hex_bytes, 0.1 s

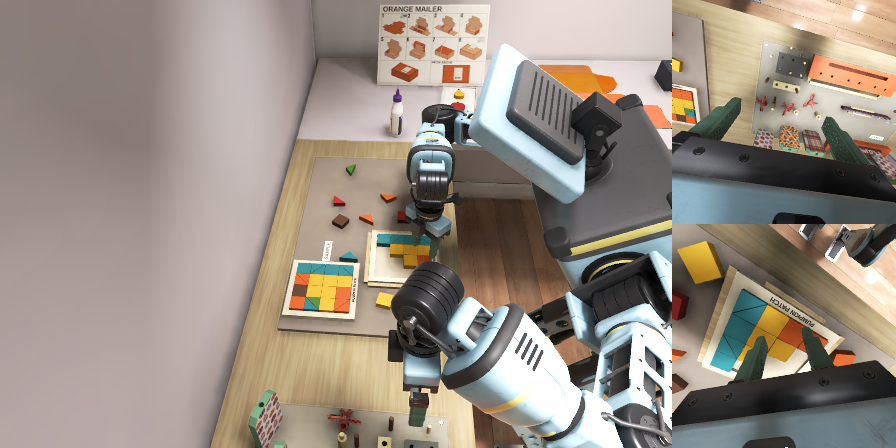R 188 962 872, 0 100 -1, 63 -1 -78, 47. L 91 707 367, 0 100 0, -11 0 -99, 110. Base. Camera 1831, -3 70 71, 100 4 0

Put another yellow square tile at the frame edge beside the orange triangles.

8FA7497F38037F881A924800800800800800800000800800800
